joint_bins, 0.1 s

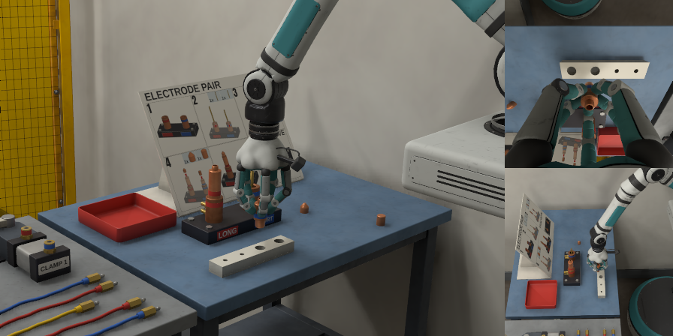R joints -13 43 108 0 29 -20, 550 111 104, 1 0 -100, 84 54 0, 19, tips 0 -18 146, 18 -5 146, 11 14 146, -11 13 146, -16 -5 146. Torso joints 841. Camera -515 1296 714, 64 -70 -31, -73 -69 3

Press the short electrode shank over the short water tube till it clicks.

134 128 120 128 135 122 8 128 128 128 128 128 128 128 128 128 128 128 128 128 128 128 128
